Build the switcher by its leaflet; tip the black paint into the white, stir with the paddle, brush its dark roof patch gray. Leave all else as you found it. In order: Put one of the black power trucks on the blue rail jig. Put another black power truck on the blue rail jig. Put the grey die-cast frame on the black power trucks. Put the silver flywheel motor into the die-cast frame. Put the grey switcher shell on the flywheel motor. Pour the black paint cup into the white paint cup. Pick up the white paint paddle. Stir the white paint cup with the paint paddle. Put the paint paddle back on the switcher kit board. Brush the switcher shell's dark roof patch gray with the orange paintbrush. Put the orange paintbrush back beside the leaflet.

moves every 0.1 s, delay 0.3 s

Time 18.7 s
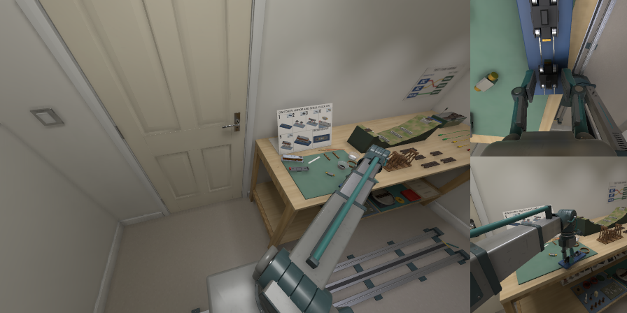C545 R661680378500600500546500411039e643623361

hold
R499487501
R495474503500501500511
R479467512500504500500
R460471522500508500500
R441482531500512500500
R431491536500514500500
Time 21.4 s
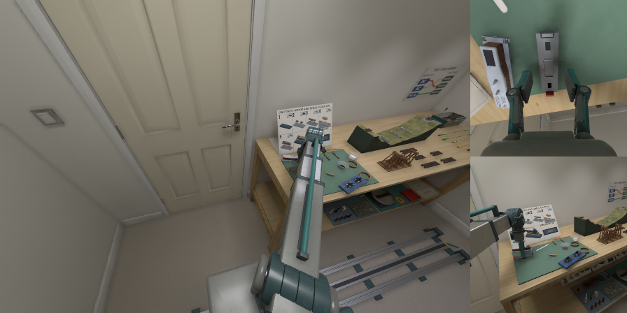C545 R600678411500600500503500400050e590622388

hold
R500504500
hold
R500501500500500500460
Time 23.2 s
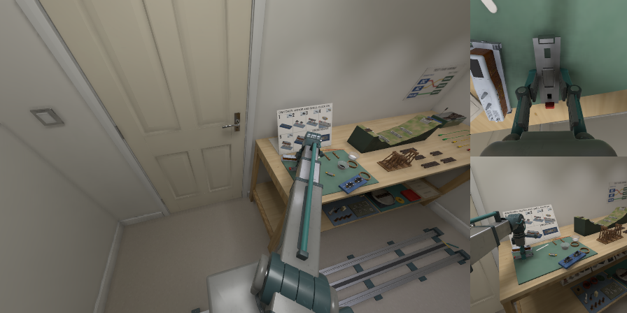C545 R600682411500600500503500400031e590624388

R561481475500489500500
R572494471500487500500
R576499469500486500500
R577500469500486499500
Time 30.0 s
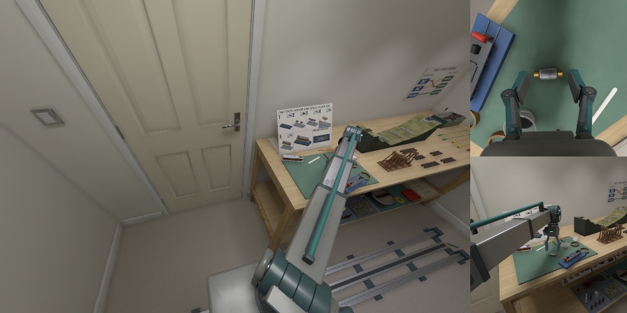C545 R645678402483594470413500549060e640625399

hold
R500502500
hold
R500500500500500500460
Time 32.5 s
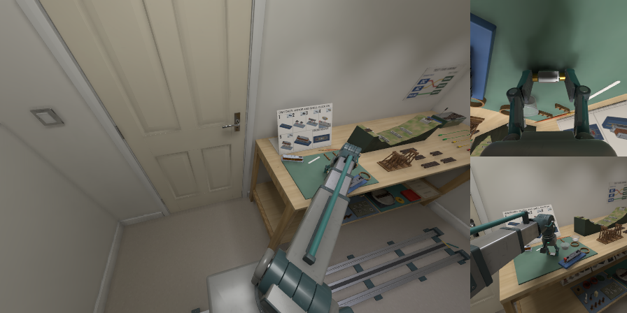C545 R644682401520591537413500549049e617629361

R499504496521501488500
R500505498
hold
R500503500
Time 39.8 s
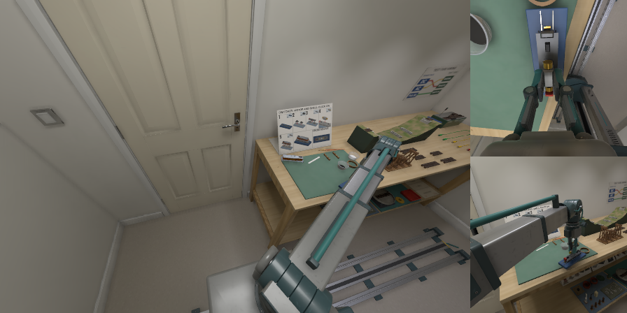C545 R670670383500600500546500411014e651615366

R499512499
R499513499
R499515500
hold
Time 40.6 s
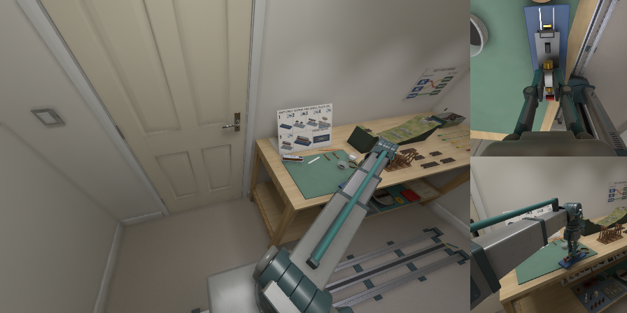C545 R669674383500600501546501411014e651619366

hold
hold
R498498499501500498500
R497493498502500496500
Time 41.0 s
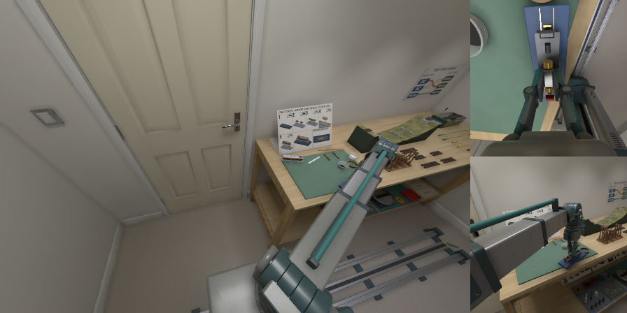C545 R669674383500600501546501411014e650618366

R497493498503500496500
hold
R499501500
R500506501
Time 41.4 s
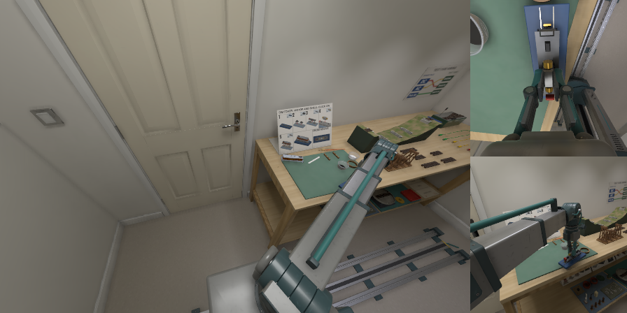C545 R668673382503600503546501411014e648617364

R500509500
R500511500
R500512500
R500516500
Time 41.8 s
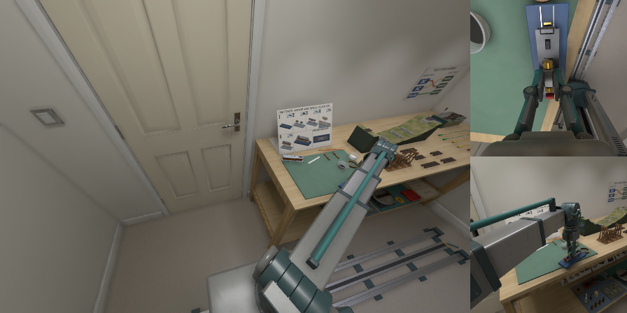C545 R668674382504600504546502411014e647618363

R500517500
R500516500
R500511500
R500506500
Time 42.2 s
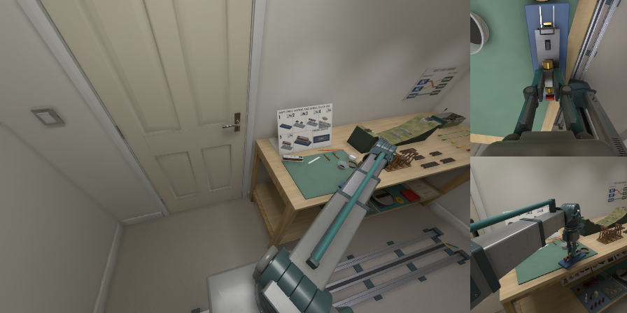C545 R669674383504600504546502411014e648619364

R500505500
hold
hold
R499499499502500498500
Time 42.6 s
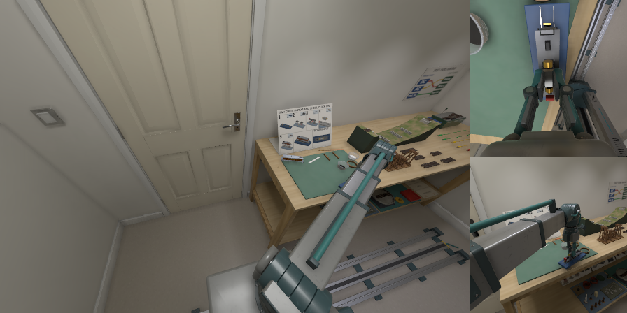C545 R668674383504600504546502411014e648619364

R498494499504500496500
R498492499504500496500
R499494499
R500500500
R501507500
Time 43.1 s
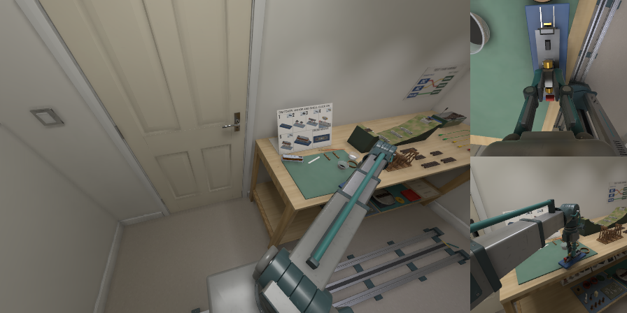C545 R668673382507600507546503411014e645618361

R500509500
R500511500
R500512500
R500516500
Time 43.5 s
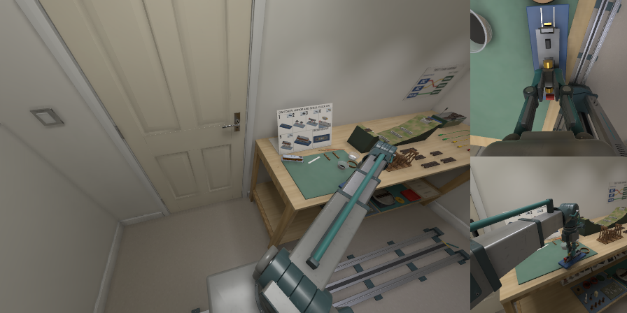C545 R668674382508599508546503411014e645619361

R500517500500500500500
R500516500
R500511500
R500506500
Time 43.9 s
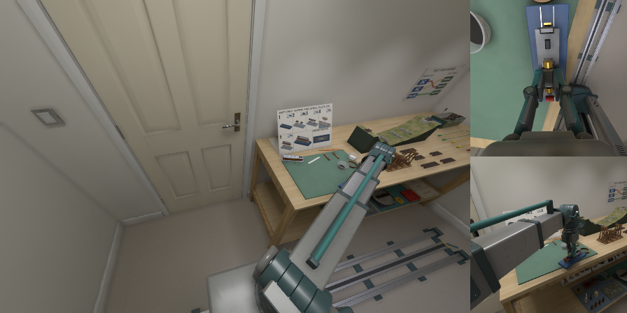C545 R668674383508599508546503411014e646619362

R500504500
hold
hold
R500502500
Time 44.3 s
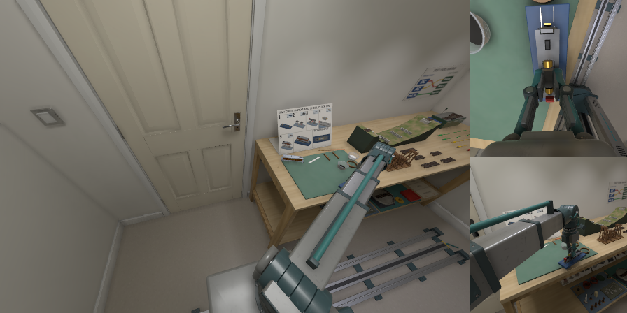C545 R668674382508599508546503411014e645619361

R500500500499500501500
R502499501
R503499502498500502500
R505500502498500502500
R505500502498500503500
R504501501
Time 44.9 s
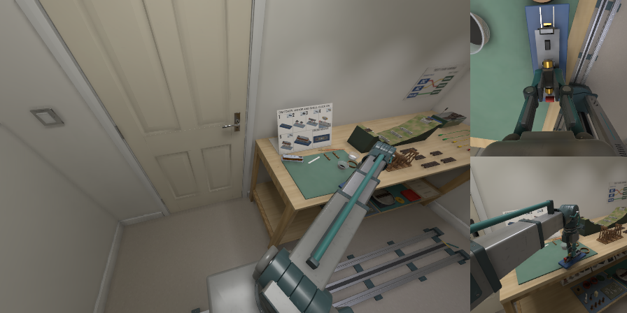C545 R668674382507600507546503411014e646619362

R502502501500500501510
R501502501500500500508
hold
hold
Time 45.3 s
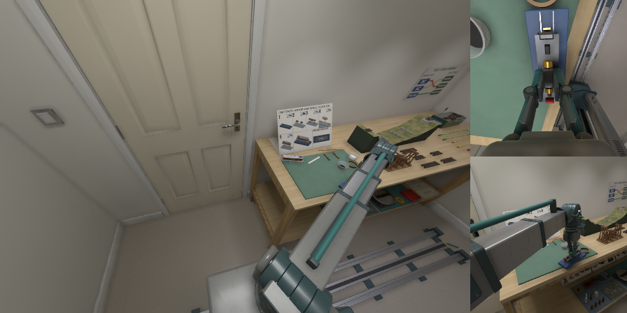C545 R670674383505600505546502411014e648619363

hold
hold
R500498500497500503500
R501496500495500505478
R501496500495500505500
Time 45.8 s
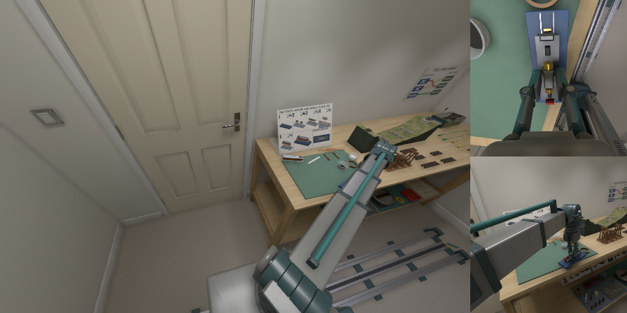C545 R670675383505600505546502411022e648619363

hold
hold
hold
R500502500
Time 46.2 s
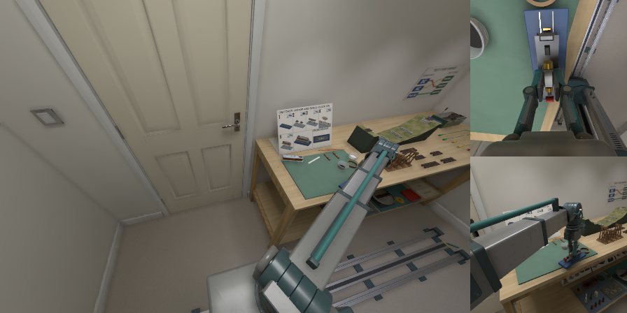C545 R670674383500600500546500411014e651618366

R499505500
R499510500
R499513500
R500513500
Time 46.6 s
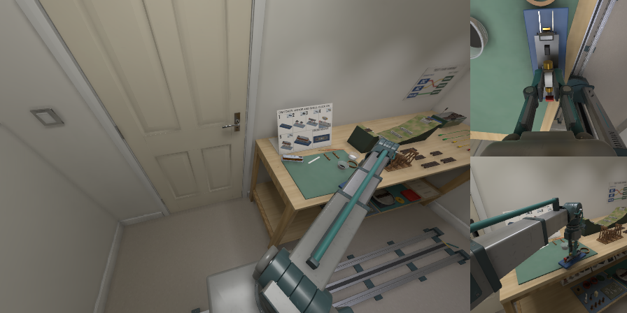C545 R670674383500600500546500411014e651618366

R500512500
R500507500
R500502500
R500501500
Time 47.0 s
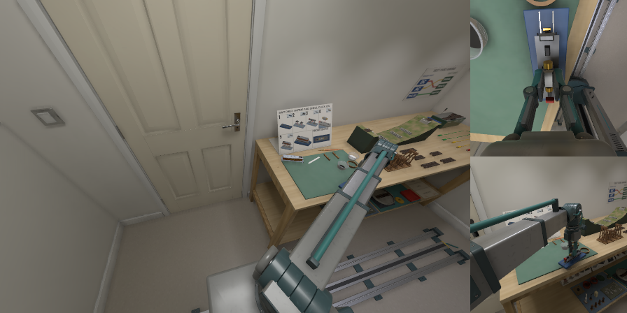C545 R670675384501600501546500411014e651619366

hold
hold
R500500500500500500500
hold
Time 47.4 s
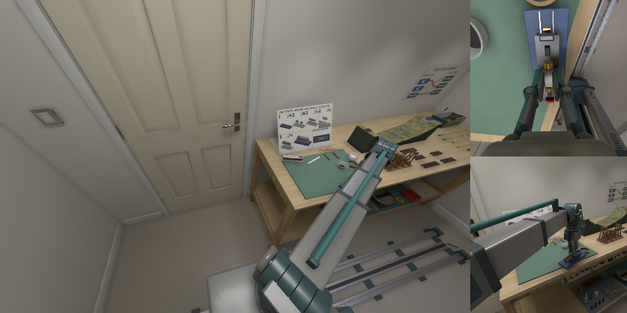C545 R670674383501600501546500411014e651619366

hold
hold
R500500500500500500513
hold
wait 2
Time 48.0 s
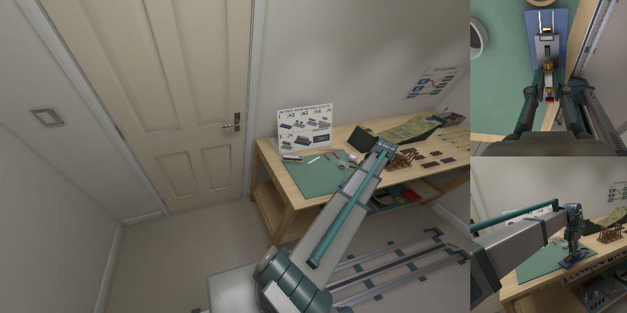C545 R670674383501600501546500411014e651619366

hold
hold
hold
hold
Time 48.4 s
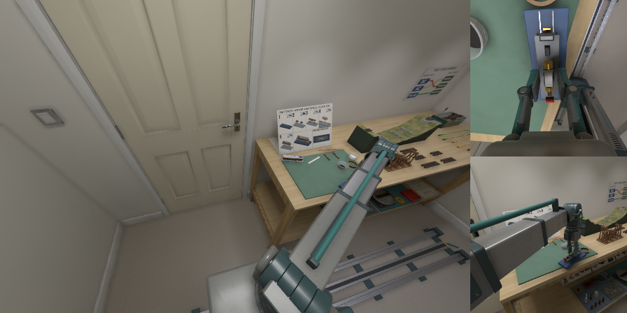C545 R670674383501600501546500411027e651619366

R500488500499500501500
R498475502499500501518
R486464510500503501500
R470464520500507501500
R452474532500511501500
R440487540500514500500
R434496545500515500500
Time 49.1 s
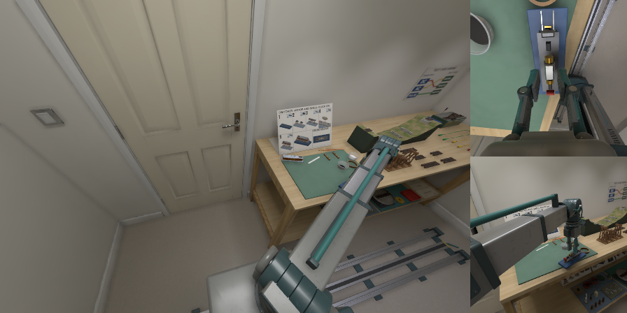C545 R668666385500600500544500410027e648611368

R431500546500516500500
R431500546500516501500
R431500546500516501500
R431500546500516501500
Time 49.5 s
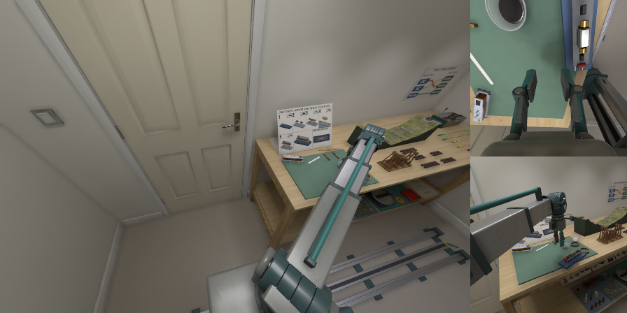C545 R649661397500600500530500405045e630608380

R431500547500515500500
R431501547500515500500
R432502546501515500500
R436507543501515501500
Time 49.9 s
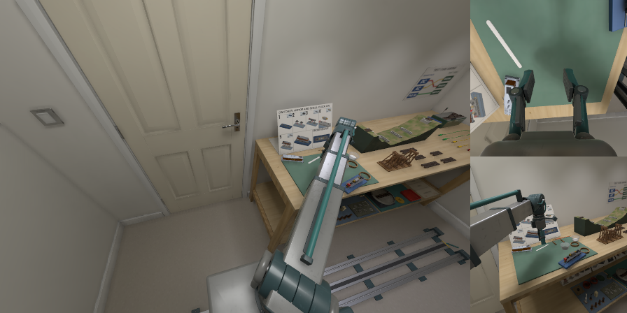C545 R626661413500600500512500401045e611608393

R443513538501513501500
R460521526500509501500
R478526515
R492521506500502500500
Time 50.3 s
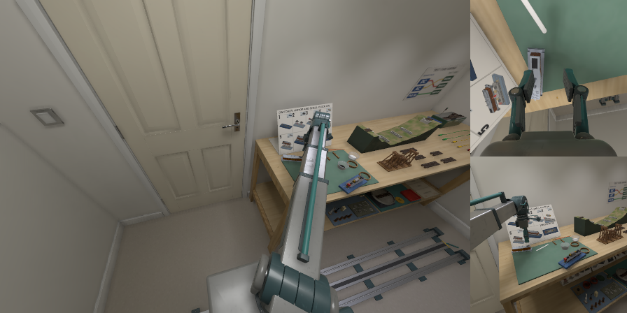C545 R604663428500600500495500400045e592609406

hold
hold
hold
hold
